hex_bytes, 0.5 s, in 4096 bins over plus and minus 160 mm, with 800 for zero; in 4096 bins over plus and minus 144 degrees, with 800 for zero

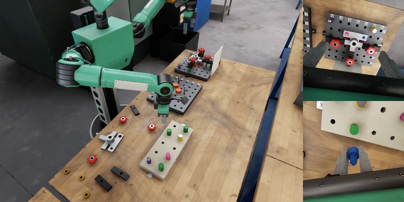R 33 696 630, 0 100 0, -13 0 -99, 21. L 231 538 1306, -1 100 0, 51 0 86, 110. Base. Camera 824, -3 67 74, 100 4 0

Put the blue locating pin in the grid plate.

83023D74A800800800FFF800804801800800800000800800800
